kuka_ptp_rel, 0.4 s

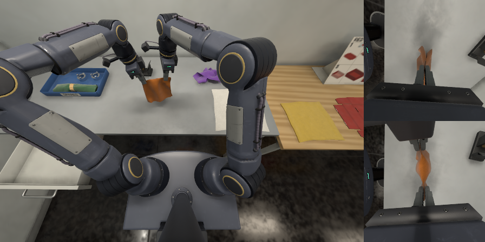R joints -37 48 -7 61 -3 78 -69, 508 82 1043, -4 17 -98, 98 21 0, 4. L joints 19 25 37 88 -26 74 -54, 484 189 1043, 3 -17 -99, 97 23 -1, 3. Torso joints 495. Base. Head 0 63. Camera 36 1 1488, 45 0 -89, 0 -100 0

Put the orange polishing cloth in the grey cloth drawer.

R: PTP_REL {A1 -5.30, A2 1.14, A3 -5.14, A4 0.12, A5 2.72, A6 -2.63, A7 15.93}
R: GRIP(0.0)
L: PTP_REL {A1 1.88, A2 5.86, A3 1.45, A4 -9.28, A5 -2.37, A6 6.53, A7 -18.90}
L: GRIP(0.5)
